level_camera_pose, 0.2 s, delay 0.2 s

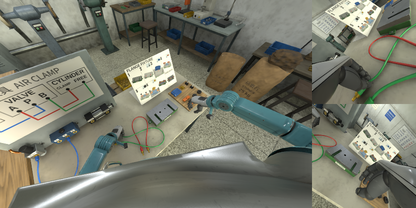R 231 553 336, 0 100 0, -58 0 81, 20, tips 15 29 124, 24 64 126, 6 64 125. L -229 700 217, 0 100 -3, 8 -3 -100, 0, tips 15 -36 125, 24 -51 126, 7 -51 126. Base. Camera 716, 0 83 56, 100 0 0
R558638334500600500442500581020t500500500i500500500m500500500 L443675304500600497508497400000t500500500i500500500m500500500 B500500500

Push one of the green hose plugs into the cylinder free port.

Ri500501500 L443673304500600497508497400000t502482494i498509497m499507496
